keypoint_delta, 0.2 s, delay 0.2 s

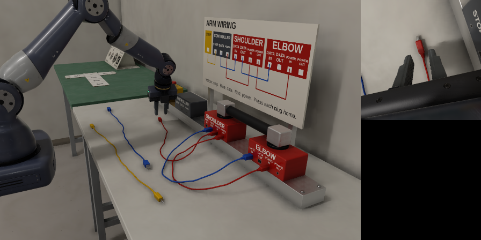R -82 416 1187, -10 94 33, 95 0 30, 29. Base. Camera 467, 0 36 93, 100 0 0

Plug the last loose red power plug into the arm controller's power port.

R499503501499499501499499501 B500500500
